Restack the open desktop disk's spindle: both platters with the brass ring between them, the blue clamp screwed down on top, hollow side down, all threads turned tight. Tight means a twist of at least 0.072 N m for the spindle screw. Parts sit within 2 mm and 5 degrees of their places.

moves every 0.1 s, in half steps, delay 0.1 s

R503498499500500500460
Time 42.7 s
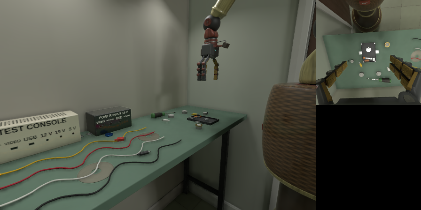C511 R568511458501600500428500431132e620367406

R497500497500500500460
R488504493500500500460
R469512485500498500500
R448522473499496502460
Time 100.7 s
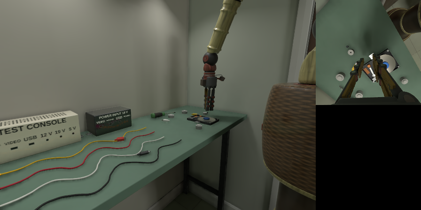C511 R575551480500600500535500406030e607392438

R523500559503410499500
R523502555503414499500
R520506550503430499500
R519508547503452499500
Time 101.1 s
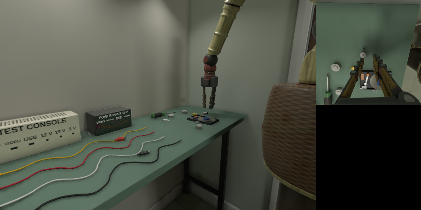C511 R580552493500600500583500445030e609395445

R516512538501474498500
R511514527500490500500
R507514515
R504508506502500501500
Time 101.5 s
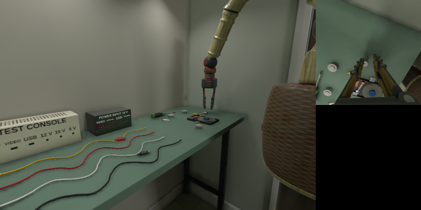C511 R583556501500600499592500460030e610399450

R502502501
hold
hold
hold
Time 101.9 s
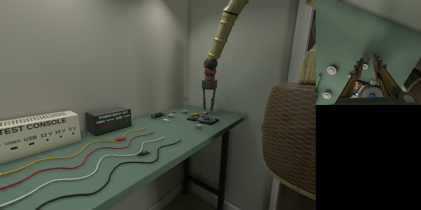C511 R583557501500600500592500460030e610399450

R499498497
hold
R499496496
hold
hold
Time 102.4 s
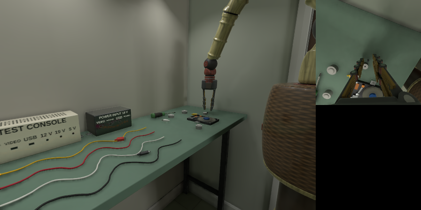C511 R583557501500600500592500460030e610399450

hold
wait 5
R501506498500500500487
R498514499
R498518499
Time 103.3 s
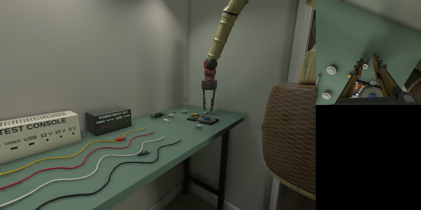C511 R583559501500600500592500460030e609401451

R498514499
R501510496
R501506496
hold
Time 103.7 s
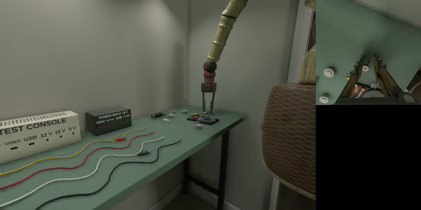C511 R582562501500600500592500460030e608403452

hold
R501498498500500500481
hold
hold
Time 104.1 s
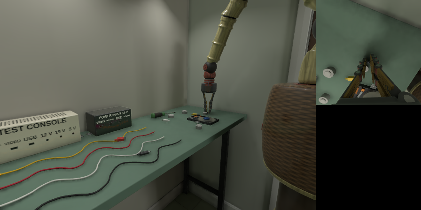C511 R582562501500600500592500460008e608403452

hold
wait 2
R501484498
R501470496
R498452489
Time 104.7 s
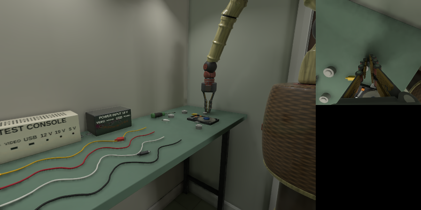C511 R582559501500600500592500460008e609401451

R492444476500496500500
R482450451500476500500
R471466426500454500500
R465482409500438500500
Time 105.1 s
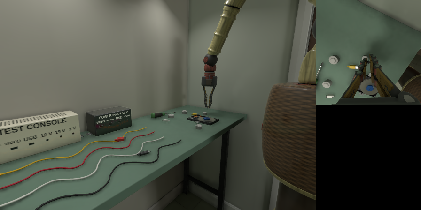C511 R579550491500600500597500476008e609393442

R461492401500430500500
R462500399500428500500
R464504404498430499500
R472510420498448499500
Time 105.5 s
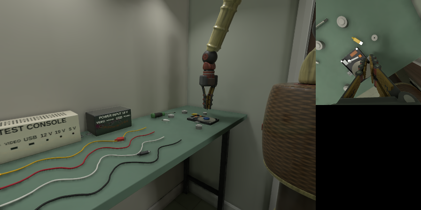C511 R571550470500600501596500528008e604389431

R478514437499466502500
R486516457499484502500
R493516472
R496512488
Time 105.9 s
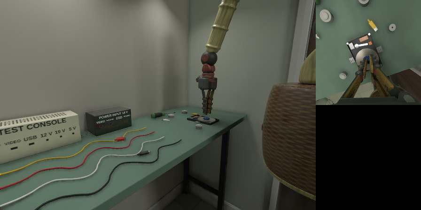C511 R567554460500600501591499542008e600390427

R499508497
hold
hold
hold
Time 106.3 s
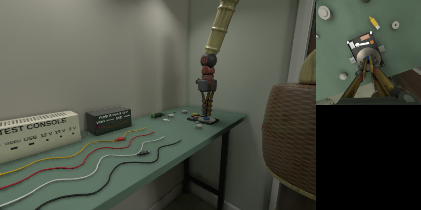C511 R567555459500600500591500542008e599391428

hold
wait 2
R504498501
hold
hold
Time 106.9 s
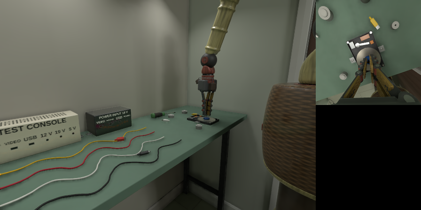C511 R567555460500600500591500542008e599391428

R504496499
hold
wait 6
R502498501
R501500503
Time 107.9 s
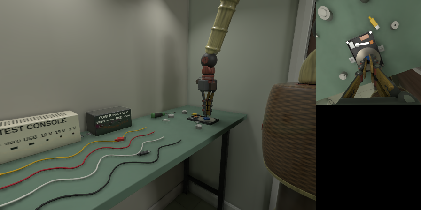C511 R567555460500600500591500542008e599391428

R501502503
R502502501
R503504499
R503504499
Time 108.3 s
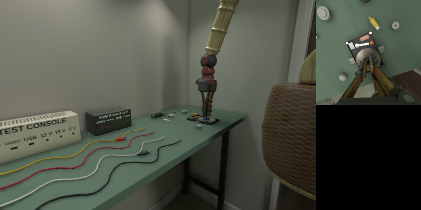C511 R567556460500600500591500542008e598392428

R503504499
R503504499
R503504499
R503504499
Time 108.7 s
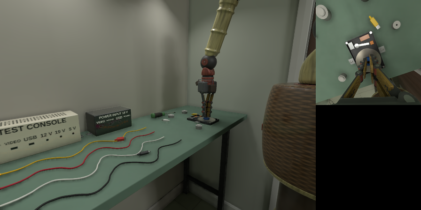C511 R567558460500600500591500542008e598393429

R502502501500500500497
R502496501500500500507
hold
hold
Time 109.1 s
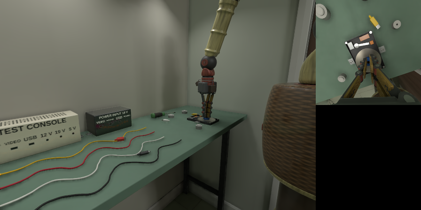C511 R567558460500600500591500542008e597393429

hold
hold
hold
R504496501500526500500
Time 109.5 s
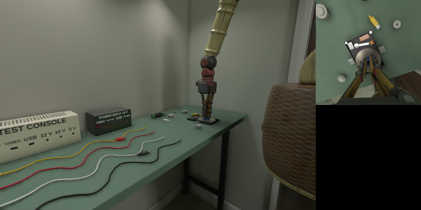C511 R567558460500600500591500542008e598393429

R504498501500556500500
R506498500499586502500
R508498501499606502500
R509498499499616502500
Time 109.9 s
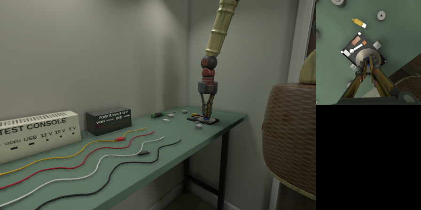C511 R568558460500600500599500485008e598393429

R507498498500618500500
R506498496498618499500
R506498496498618499500
R504498495499618502500
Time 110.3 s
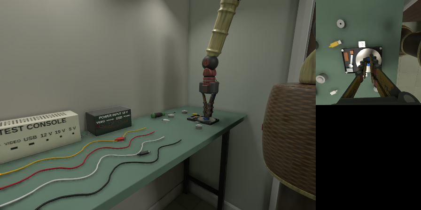C511 R569558459500600500552500415008e598393429

R502498494499618502500
R500498494499618502500
R500498494500618500500
R498498495499616502500
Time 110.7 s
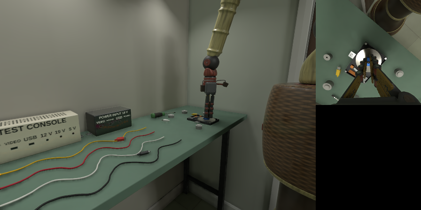C511 R569558458500600500468501405008e598392428

R497498497499616502500
R497498497499618502500
R494498498499618502500
R494498500499618502500
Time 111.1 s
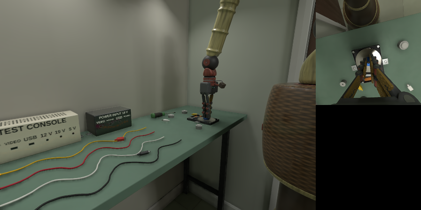C511 R568558457501600500407501463008e597392428

R495498502499618502500
R495498502501618503500
R494498504501618503500
R496498505501618503500
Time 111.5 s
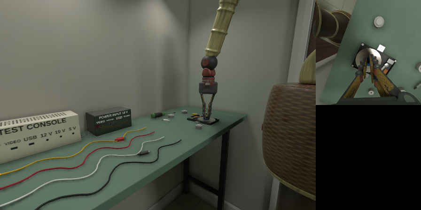C511 R567558457500600500412500547008e597393428

R498498506499618502500
R499498508499618502500
R499498508500618500500
R502498507502618501500
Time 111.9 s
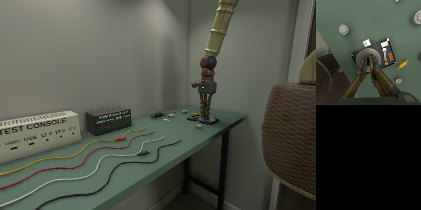C511 R566558458500600499480501598008e597393429

R502498507502612501510
R504498506500594500506
R504498506500572500500
R503498503502540501500
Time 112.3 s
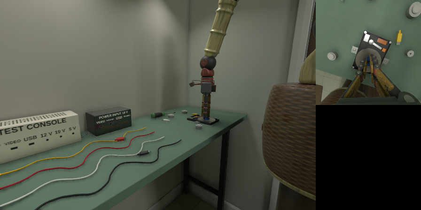C511 R566558459500600499548501588008e597393429

R502498501502514501500
hold
hold
hold
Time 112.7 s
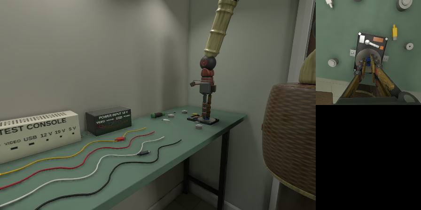C511 R566558459500600500553500585014e597393429

hold
hold
R503496499500474500500
R501496496500446500500
R501496496500418500500
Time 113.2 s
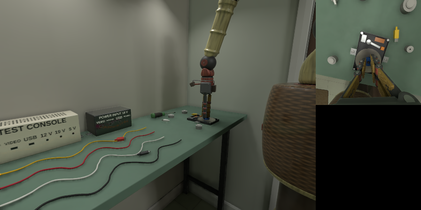C511 R566558459500600500536500593014e597393429

R502496494500400500500
R502496494500390500500
R505498493500388500500
R506498494502388501500
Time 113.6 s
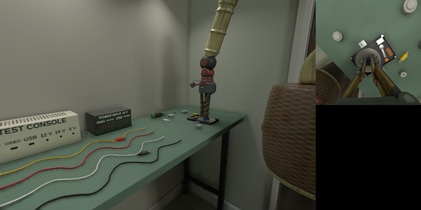C511 R566558458500600500460500592014e597393428

R506496494502388501500
R506496496501388498500
R507498498501388498500
R509498499500390500500
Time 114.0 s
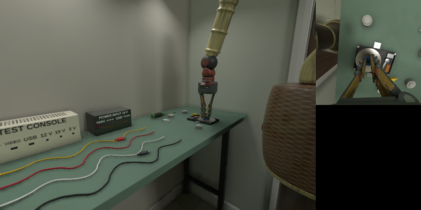C511 R567558457500600500406500533014e597392428

R511496500500390500500
R510496502500388500500
R508498501500388500500
R508498503500388500500
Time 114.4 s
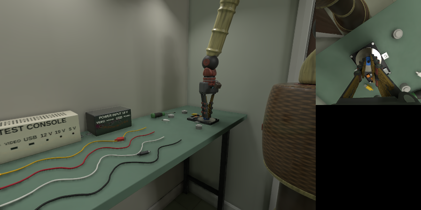C511 R568558457500600500412500453014e598392428

R507498505503388499500
R507496505503388499500
R505496504500388500500
R504496506500388500500
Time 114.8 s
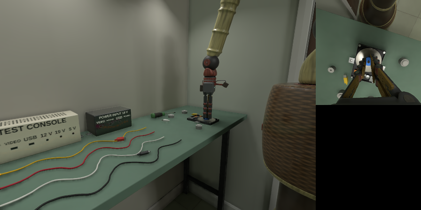C511 R569558458500600500475500403014e598392429

R502498507500388500500
R500498506501388498500
R500498506503388499500
R499498504502388501500
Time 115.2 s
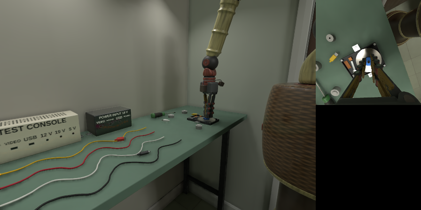C511 R569558459500600500554500416014e598393429

R499496502500388500500
R499496504500388500500
R497496503500388500500
R496498501500390500500
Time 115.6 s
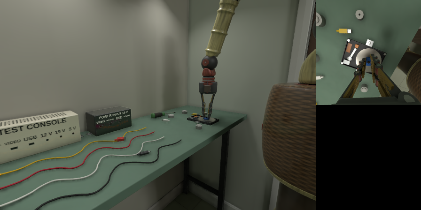C511 R568558460500600500599500483014e598393430

R496498499502392501493
R498498499502408501500
R499498497500432500500
R501498498500462500500
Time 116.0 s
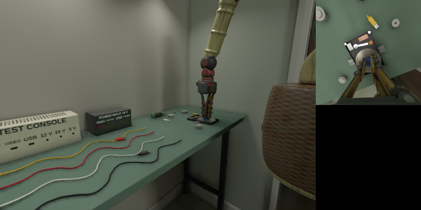C511 R567558460500600500588500548014e597393429

hold
R502496501
hold
hold
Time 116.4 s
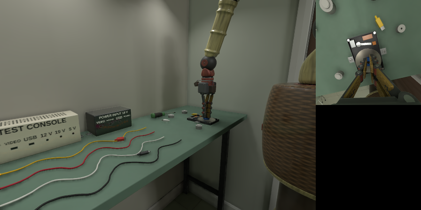C511 R567558460500600500585500553008e597393429

hold
R504496501500526500500
R506496502500554500500
R506496500499582502500
R508496501499600502500
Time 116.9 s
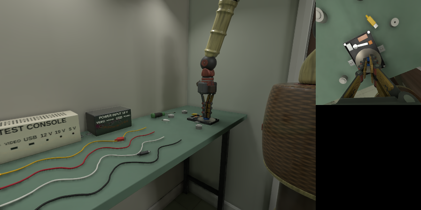C511 R567558460500600500598500520008e598393430

R509496499500610500500
R507496498500612500500
R508496496500612500500
R506496496499612502500
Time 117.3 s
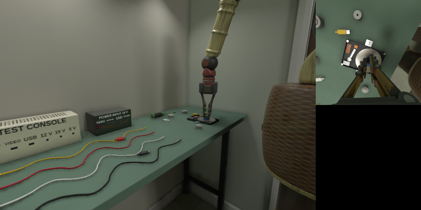C511 R569558460500600500582500442008e598393429

R506496496497612501500
R504496495497612501500
R502496494500612500500
R502496494500612500500
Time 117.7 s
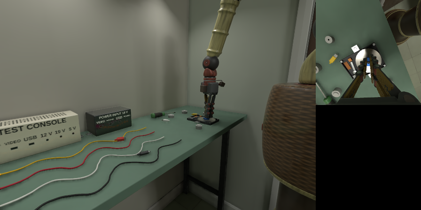C511 R569558458500600500513500401008e598393429

R499496496499612502500
R499496496499612502500
R497496497499612502500
R497496497499612502500
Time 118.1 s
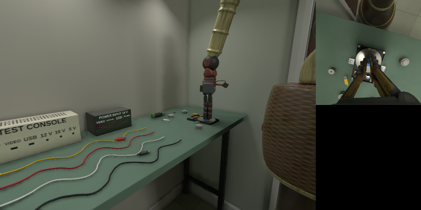C511 R569558457501600500435501424008e598392428

R496496499499612502500
R496496499499612502500
R496496501499612502500
R495496502499612502500
